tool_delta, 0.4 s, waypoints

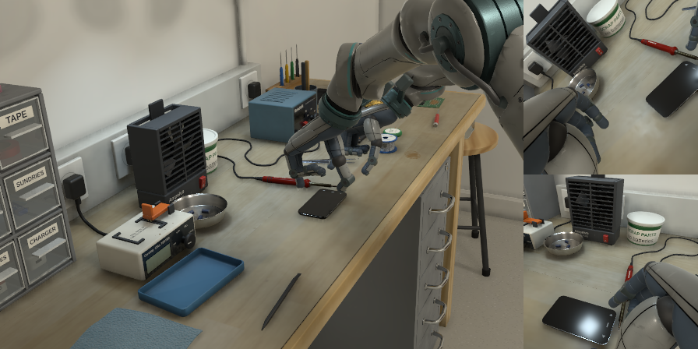R 140 473 1102, -27 82 -51, -87 1 49, 31, tips 15 13 122, 15 82 123, 6 36 87, -8 31 78, -18 32 70. L 72 434 931, 10 99 -7, 81 -12 -58, 38, tips 15 -9 115, 15 -87 116, 6 -37 87, -9 -31 78, -18 -32 70. Camera 538, -2 40 92, 100 6 0

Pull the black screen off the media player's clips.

R500500500500500500501t500501500i500500500m500500499r500500499l501500500 L567481464516527488501t500500500m500500500r500500500l500500500
